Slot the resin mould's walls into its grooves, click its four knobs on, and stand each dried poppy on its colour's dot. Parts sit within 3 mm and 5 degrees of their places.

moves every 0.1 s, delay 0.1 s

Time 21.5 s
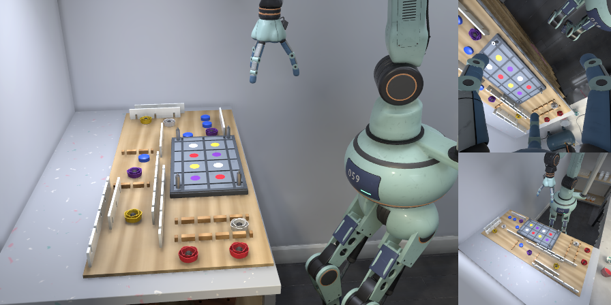C527 R528598575501600500545500411142t500418647i571541647m429541647e609508562

hold
R500496500
R499489500e500490500
R499482499e499480501
R498482499e499476501
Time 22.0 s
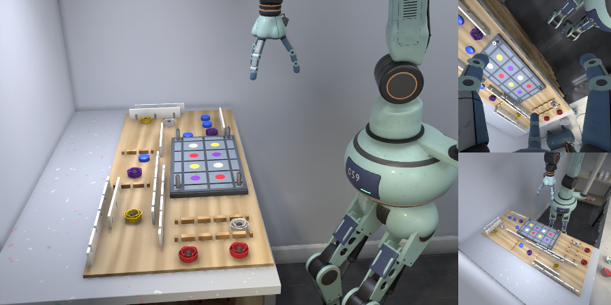C527 R528593575500600500545500411142t500418647i571541647m429541647e610504562

R499491500e498483501
R502498501
R503501501
hold
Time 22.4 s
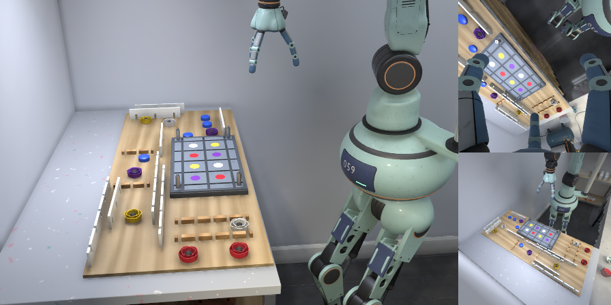C527 R528591575501600500545500411142t500418647i571541647m429541647e609500562

hold
hold
B502500498
B508499488
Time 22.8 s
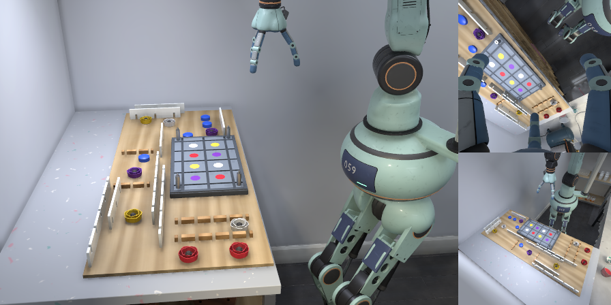C527 R528591575501600500545500411142t500418647i571541647m429541647e609500562

B517497472
B528496456
B536494444
B542493436
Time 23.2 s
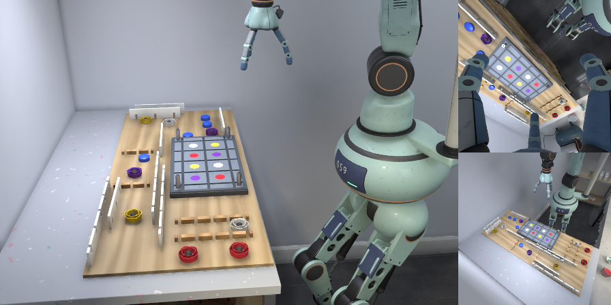C527 R517591584501600500532500405142t500418647i571541647m429541647e598500560

B543493434
B541493436
B535494445
B527495456
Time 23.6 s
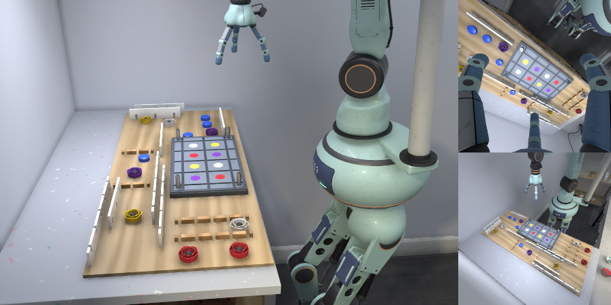C527 R506591595501600500515500401142t500418647i571541647m429541647e580500558

B517497472
B507499488
hold
hold
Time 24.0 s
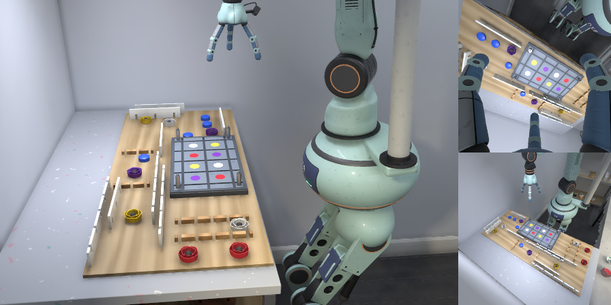C527 R504591599501600500510500401142t500418647i571541647m429541647e575500558

R495505495500505500500t500512500i490494500m510494500 B501500499
R486511489500510500500
R480515484500514500500t500510499i491495499m509495499
R479516481500517500500t500507499i491495499m509495499
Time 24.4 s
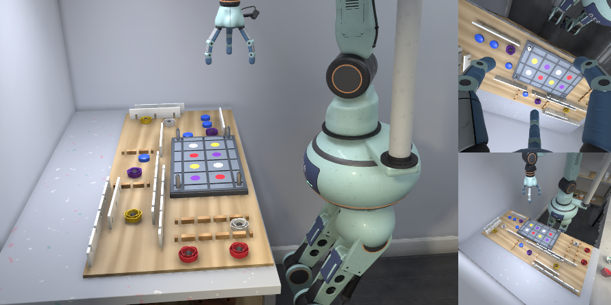C527 R498595595501600500497500400124t500430647i561535647m439535647e571500560

R479516480500518500500t500506500i490495500m510495500
R478517480500518501500t500506500i490494500m510494500
R477518480500519501500t500506500i489494500m511494500
R477518480499519500500t500507500i490494500m510494500
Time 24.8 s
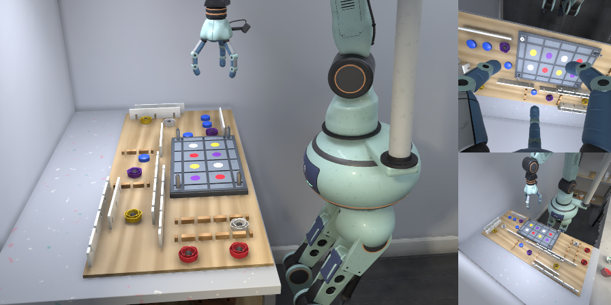C527 R488604585501600501466501406097t500439646i547527647m453527647e563502562

R478517481499518500500t500508500i490494500m510494500
R478517480500518501500t500508500i490494500m510494500
R477518480500518501500t500509500i490494500m510494500
R477517480500518501500t500509500i490494500m510494500
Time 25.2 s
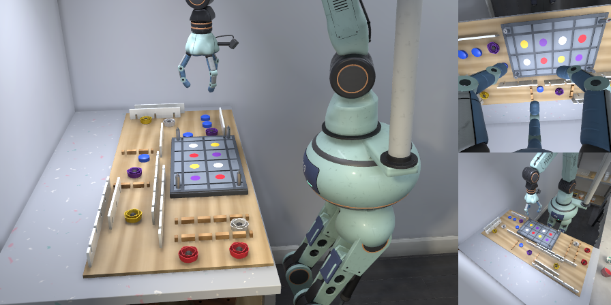C527 R479610578501600500444501417075t500448647i537521647m463521647e553505563

R478517480500518501500t500511500i490494500m510494500
R478517480499519501500t500512500i489494500m511494500
R478518480499519500500t500512500i489494500m511494500
R477518480500518500500t500512500i490494500m510494500
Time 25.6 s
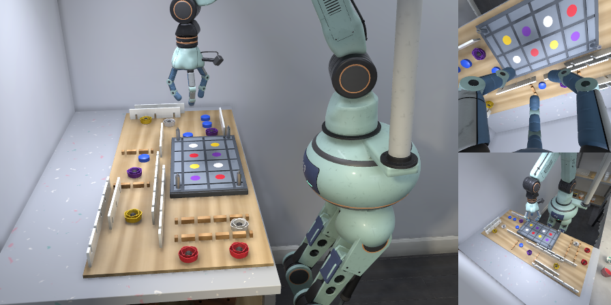C527 R468619568501600500421501439043t500464647i523513647m477513647e542509562

R477519480500518501500t500512500i495497500m505497500
R478521480500518501500t500512500i496498500m504498500
R478522481500518500500t500504499i494496498m506496498
R477524480499518500500t500517492i476486486m524486486
